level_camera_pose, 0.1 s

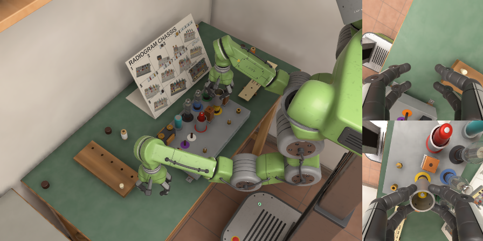R 164 1164 987, 0 100 1, -95 0 31, 18, tips 19 -16 145, 18 17 145, -18 18 145, -18 -19 145. L -85 1196 575, 1 100 0, -99 1 14, 42, tips 18 29 147, 18 -29 147, -18 -29 146, -18 28 147. Base. Camera 1341, 1 81 59, 100 -1 0
R541791497500600501405500531018t500500500i500500500m500500500r500500500 L479799394501600500401501514042t500500500i500500500m500500500r500500500 B500500500

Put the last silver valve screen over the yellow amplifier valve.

R541798497500600501405499531003t497519491i504469484m504468483r504534481 Lt500501500
